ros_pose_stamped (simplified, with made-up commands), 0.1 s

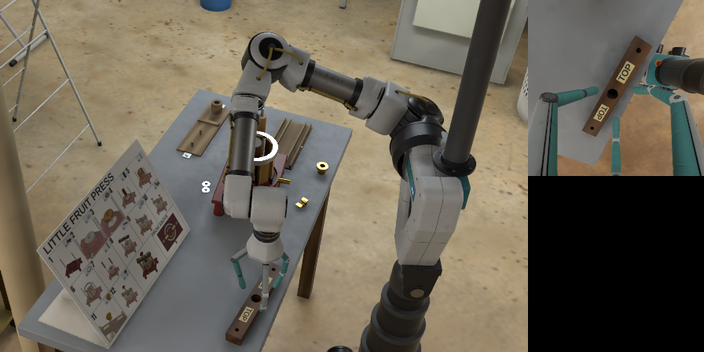R 373 60 58, 0 0 -100, -92 39 0, 75, tips 0 -45 199, 38 22 200, -38 22 200. Base. Camera 418 1144 1378, -2 -75 -66, -100 -4 7
pose: {position: {x: 0.3734, y: 0.0598, z: 0.0577}, orientation: {x: -0.554, y: 0.832, z: -0.002, w: 0.000}}
gripper: {position: 0.0753}
thumb: {thumb_x: 0.0000, thumb_y: -0.0445, thumb_z: 0.1993}
index: {index_x: 0.0382, index_y: 0.0218, index_z: 0.1996}
middle: {middle_x: -0.0378, middle_y: 0.0219, middle_z: 0.1998}
base: {forward: 0.0000, left: 0.0000, turn_left: 0.000}

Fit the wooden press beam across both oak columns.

pose: {position: {x: 0.3736, y: 0.0595, z: 0.0478}, orientation: {x: -0.554, y: 0.832, z: -0.002, w: 0.000}}
gripper: {position: 0.0755}
thumb: {thumb_x: 0.0000, thumb_y: -0.0447, thumb_z: 0.1993}
index: {index_x: 0.0380, index_y: 0.0220, index_z: 0.1996}
middle: {middle_x: -0.0381, middle_y: 0.0221, middle_z: 0.1998}
base: {forward: 0.0001, left: 0.0000, turn_left: 0.000}
